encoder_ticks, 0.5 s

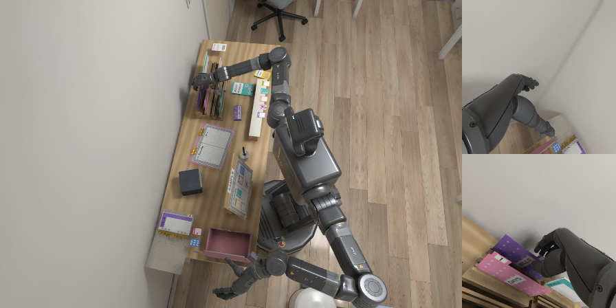R joints 94 118 -114 99 50 -20 34, 275 -698 174, 21 -22 -95, 87 -41 28, 18, tips 15 30 124, 21 64 125, 4 63 125, -12 64 121, -27 66 109. L joints 0 105 16 128 62 -52 129, 462 322 466, 62 -53 -58, -64 -77 2, 96, tips 15 12 123, 21 -106 124, 4 -106 125, -13 -107 122, -28 -104 102. Torso joints 375. Base. Camera 385 420 1705, -8 -40 -91, -94 33 -6
3121,3389,746,3176,2618,1816,2431,18,15,30,124,21,64,125,4,63,125,-12,64,121,-27,66,109,2045,3244,2235,3510,2749,1457,3513,96,15,12,123,21,-106,124,4,-106,125,-13,-107,122,-28,-104,102,375,0,0,2048

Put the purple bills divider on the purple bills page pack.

3142,3386,715,3168,2592,1825,2450,2,15,38,124,21,56,125,4,55,125,-12,56,121,-27,56,109,2046,3244,2235,3510,2748,1456,3513,96,15,12,123,21,-106,124,4,-106,125,-13,-107,122,-28,-104,102,375,0,0,2048
